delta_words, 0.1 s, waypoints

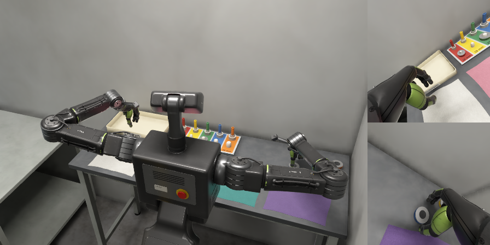R 468 1129 1272, 1 100 1, 52 -1 86, 64, tips 15 8 124, 24 86 125, 6 87 125, -10 40 66, -21 39 59. L -299 1011 1470, 0 100 0, -37 0 -93, 29, tips 15 -25 125, 24 -68 125, 6 -69 126, -10 -40 66, -21 -39 60. Base. Camera 1172, -3 57 82, 100 5 0

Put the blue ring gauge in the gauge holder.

R left 1 down 10 ccw 1 open 1t500500500i500500500m500500500r500500500l500500500 L right 0 open 1t500500500i500500500r500500500l500500500 B501500500
